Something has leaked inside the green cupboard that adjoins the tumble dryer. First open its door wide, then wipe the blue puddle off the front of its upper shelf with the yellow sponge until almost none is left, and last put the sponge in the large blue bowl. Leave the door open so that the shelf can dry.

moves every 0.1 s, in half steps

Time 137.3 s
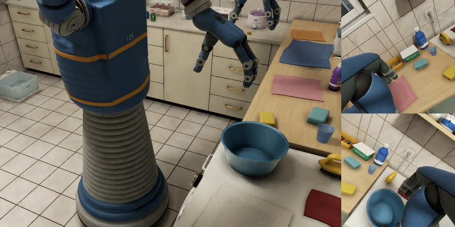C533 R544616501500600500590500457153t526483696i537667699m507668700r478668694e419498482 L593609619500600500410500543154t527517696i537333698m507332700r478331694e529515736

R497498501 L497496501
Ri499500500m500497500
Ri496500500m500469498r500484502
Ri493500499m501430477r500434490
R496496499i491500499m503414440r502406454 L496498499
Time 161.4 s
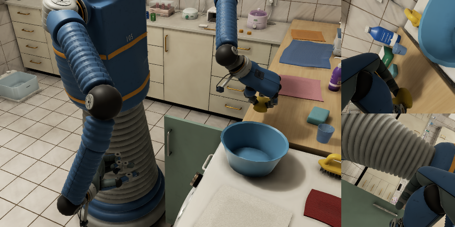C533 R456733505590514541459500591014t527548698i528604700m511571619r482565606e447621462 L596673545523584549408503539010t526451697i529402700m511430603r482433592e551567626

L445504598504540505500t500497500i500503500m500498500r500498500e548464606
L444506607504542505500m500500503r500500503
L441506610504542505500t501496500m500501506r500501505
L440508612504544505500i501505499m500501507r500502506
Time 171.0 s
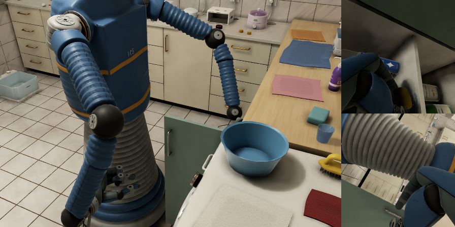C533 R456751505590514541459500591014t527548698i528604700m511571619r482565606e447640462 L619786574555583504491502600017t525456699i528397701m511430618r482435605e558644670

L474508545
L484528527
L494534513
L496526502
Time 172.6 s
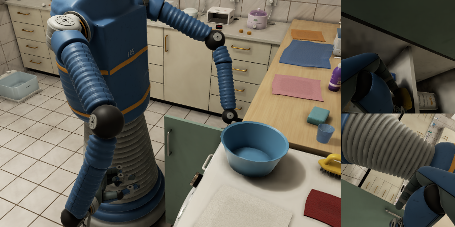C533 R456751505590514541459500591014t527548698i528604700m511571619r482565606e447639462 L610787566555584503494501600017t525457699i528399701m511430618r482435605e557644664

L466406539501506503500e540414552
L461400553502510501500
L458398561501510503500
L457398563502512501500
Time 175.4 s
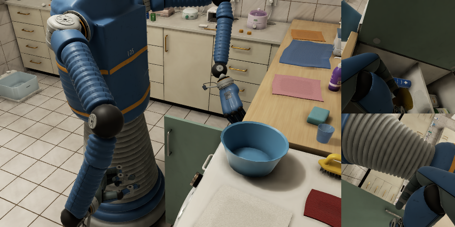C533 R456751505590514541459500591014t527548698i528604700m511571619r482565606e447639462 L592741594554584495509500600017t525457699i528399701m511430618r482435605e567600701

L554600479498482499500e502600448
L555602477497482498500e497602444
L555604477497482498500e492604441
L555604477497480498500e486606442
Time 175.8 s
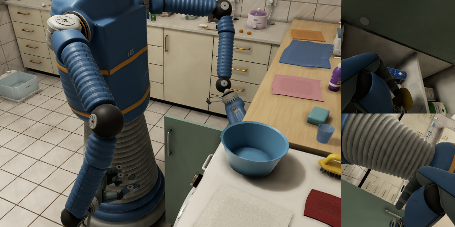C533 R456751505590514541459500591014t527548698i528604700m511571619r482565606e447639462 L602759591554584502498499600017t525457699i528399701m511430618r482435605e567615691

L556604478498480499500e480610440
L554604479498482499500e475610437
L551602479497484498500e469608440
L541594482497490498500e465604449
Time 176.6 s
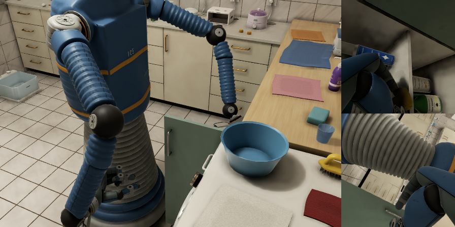C533 R456751505590514541459500591014t527548698i528604700m511571619r482565606e447639462 L616790585553584510484499599017t525457699i528399701m511430618r482435605e559644674

L504506483
L504502469
L505500457
L505498450
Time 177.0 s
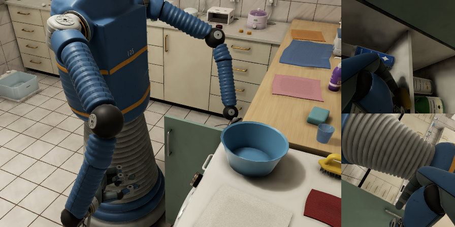C533 R456751505590514541459500591014t527548698i528604700m511571619r482565606e447639462 L617791581554584509484500599017t525457699i528399701m511430618r482435605e558646670

L504496449
L497480466
L487460487e509476497
L475430512498504499500
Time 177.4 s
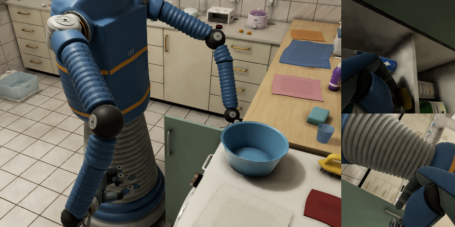C533 R456751505590514541459500591014t527548698i528604700m511571619r482565606e447639462 L617789574554584509484500599017t525457699i528399701m511430618r482435605e558644665

L465408527500508500500
L453392540499512502500
L443386548501516503500
L438384555501518503500e530396576
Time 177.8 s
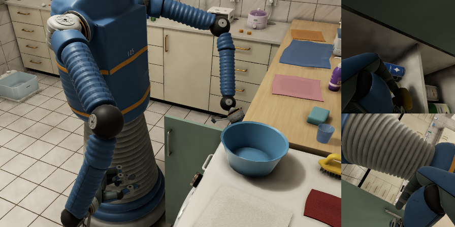C533 R456751505590514541459500591014t527548698i528604700m511571619r482565606e447640462 L609772579555583504490501600017t525457699i528399701m511430618r482435605e564628676

L438382555503520502500e522394581
L438382555503520502500e515394573
L438382555503520502500
L438384555503520502500
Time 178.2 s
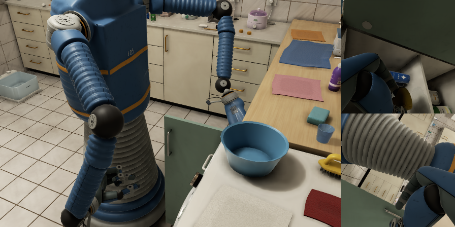C533 R456751505590514541459500591014t527548698i528604700m511571619r482565606e447640462 L599752587555583498503501600017t525457699i528399701m511430618r482435605e567611692

L439388553503518502500
L444398549502516504500e492404558
L452412542503514502500e489420551
L468442529e492446529
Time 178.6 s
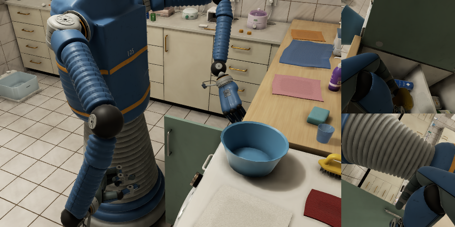C533 R456751505590514541459500591014t527548698i528604700m511571619r482565606e447640462 L589734595555583492513501599017t525457699i528399701m511430618r482435605e566595705

Le498468503
L495490507
L501498503502500501500
L501496503
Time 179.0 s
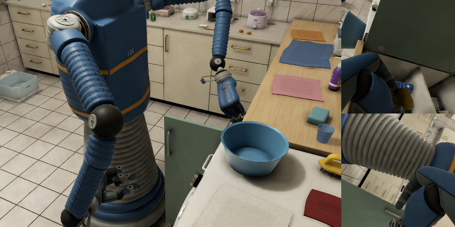C533 R456751505590514541459500591014t527548698i528604700m511571619r482565606e447640462 L587731597554584492515500599017t525457699i528399701m511430618r482435605e565591706

hold
hold
L491478506502508504500
L483456510503514509500
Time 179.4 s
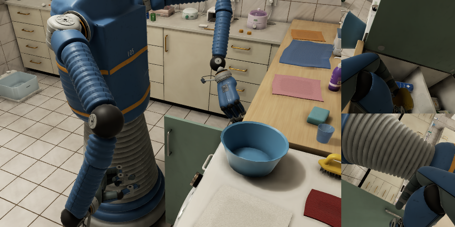C533 R456751505590514541459500591014t527548698i528604700m511571619r482565606e447640462 L587730597553584492516500599017t525457699i528399701m511430618r482435605e565590707

L473424511505522513500
L469404510506526516500
L467384495507524515500
L466374482507522515500
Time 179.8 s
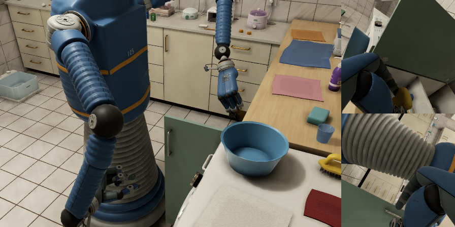C533 R456751505590514541459500591014t527548698i528604700m511571619r482565606e447640462 L581716597545588486530499595017t525457699i528399701m511430618r482435605e562574709

L468368468506518512500
L469366464508516510500
L469364464508516510500
L470364462508516510500
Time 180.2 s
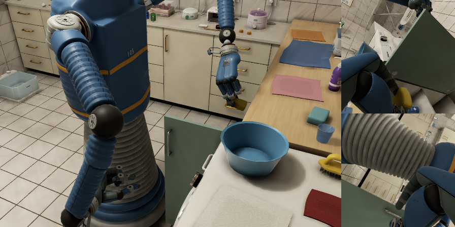C533 R456751505590514541459500591014t527548698i528604700m511571619r482565606e447640462 L576694591538591484540499591017t525457699i528399701m511430618r482435605e555552704

L471368461506516512500
L473374455505516511500e454412451
L476382450505516511500
L479392442506518509500
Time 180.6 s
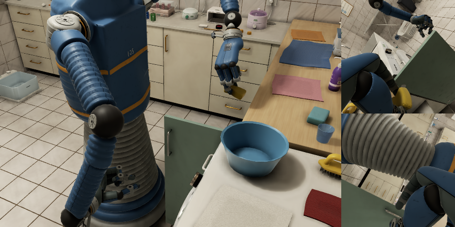C533 R456751505590514541459500591014t527548698i528604700m511571619r482565606e447640462 L571673584531594484549499587017t525457699i528399701m511430618r482435605e547536697

L482402434505518511500
L485414427503516509500
L489426417503512507500
L491440411502508504500
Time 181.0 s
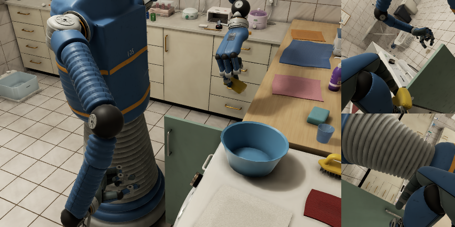C533 R456751505590514541459500591014t527548698i528604700m511571619r482565606e447639462 L568658571524596484558499582017t525457699i528399701m511430618r482435605e542529687

L495452402
L497462396
L502474387e501516396
L504484381e503526390
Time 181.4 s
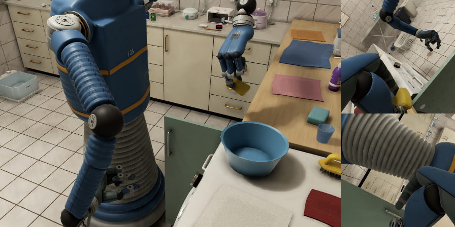C533 R456751505590514541459500591014t527548698i528604700m511571619r482565606e447639462 L567652553522596485559499581017t525457699i528399701m511430618r482435605e541528671

L507496374496502499500e506540382
L510502369e506550378
L513508365e506562375
L514510364497500498500
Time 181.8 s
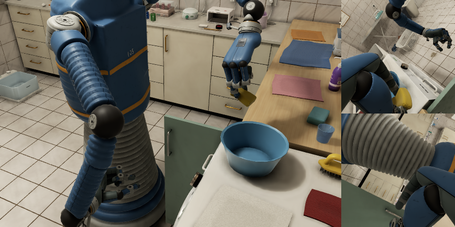C533 R456751505590514541459500591014t527548698i528604700m511571619r482565606e447639462 L569652531521597485560499580017t525457699i528399701m511430618r482435605e540534651

L513510361497500498500
L512510363
L511510367
L513510375495500497500
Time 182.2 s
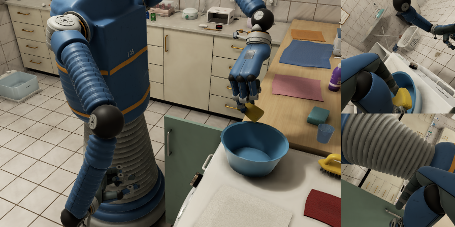C533 R456751505590514541459500591014t527548698i528604700m511571619r482565606e447639462 L571654507520597486561499579017t525457699i528399701m511430618r482435605e538546629

L511508389
L509506409
L505502443
hold
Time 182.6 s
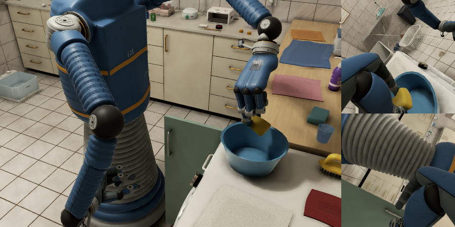C533 R456751505590514541459500591014t527548698i528604700m511571619r482565606e447639462 L573656490520597486561499579017t525457699i528399701m511430618r482435605e534560614

L502496497
hold
hold
hold
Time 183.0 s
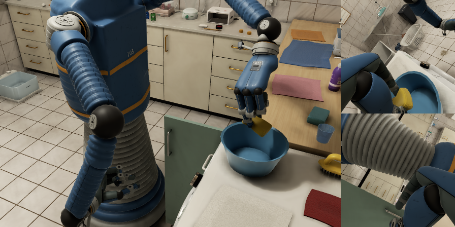C533 R456751505590514541459500591014t527548698i528604700m511571619r482565606e447639462 L573656489522596484561499579017t525457699i528399701m511430618r482435605e534560614

hold
hold
L501496506
hold
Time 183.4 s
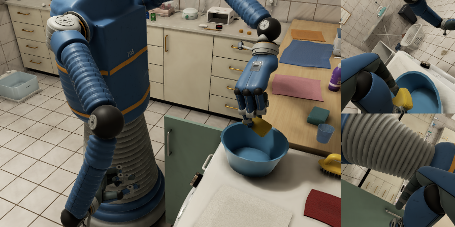C533 R456751505590514541459500591014t527548698i528604700m511571619r482565606e447639462 L573656489522596484561500579017t525457699i528399701m511430618r482435605e535560615

hold
hold
hold
L497518493
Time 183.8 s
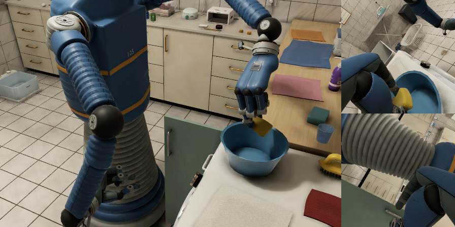C533 R456751505590514541459500591014t527548698i528604700m511571619r482565606e447639462 L574656489522596484561500579017t525457699i528399701m511430618r482435605e535560615

L500542483
L498572472
L498588467497500501500
L498600474
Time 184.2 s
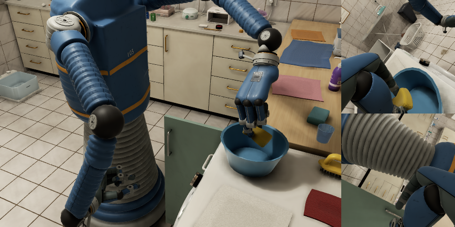C533 R456751505590514541459500591014t527548698i528604700m511571619r482565606e447639462 L574666484521596484561500579017t525457699i528399701m511430618r482435605e535570609

L499604484
L499600494
L497588501
L497566505
